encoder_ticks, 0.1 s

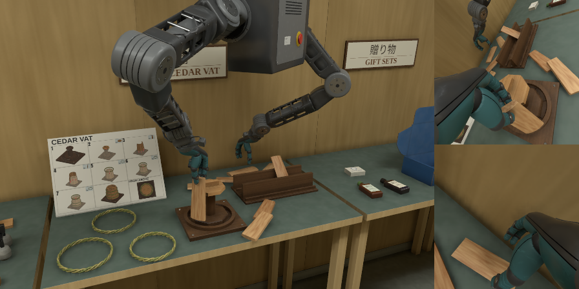R joints -47 13 -6 110 -36 -39 69, 215 -301 73, 1 0 -100, 86 -51 1, 69, tips 15 5 125, 23 89 125, 6 89 125, -10 41 66. L joints -33 79 -36 135 43 -28 -32, 127 224 198, -2 9 -100, -9 99 10, 7, tips 15 -36 123, 23 -59 124, 6 -59 124, -10 -43 56. Torso joints 745. Base. Camera -464 1096 692, 48 -81 -33, -86 -51 -1
1508,2194,1977,3299,1641,1607,2835,69,15,5,125,23,89,125,6,89,125,-10,41,66,1668,2946,1633,3582,2538,1729,1682,7,15,-36,123,23,-59,124,6,-59,124,-10,-43,56,745,0,0,2048

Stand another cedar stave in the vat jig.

1509,2194,1977,3296,1640,1608,2835,69,15,5,125,23,89,125,6,90,125,-10,41,66,1667,2945,1633,3582,2536,1729,1682,0,17,-56,116,22,-49,121,5,-51,121,-10,-43,56,745,0,0,2048
